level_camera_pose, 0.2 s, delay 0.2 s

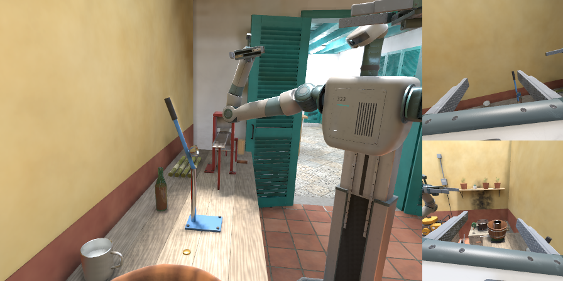R 155 -134 1177, -19 7 -98, -97 16 20, 127. L 360 -171 710, -96 8 26, 26 -1 96, 128. Camera 640, 0 23 97, 100 -2 0
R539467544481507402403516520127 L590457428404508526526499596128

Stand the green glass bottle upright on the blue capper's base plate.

R528473541474514404406520529064
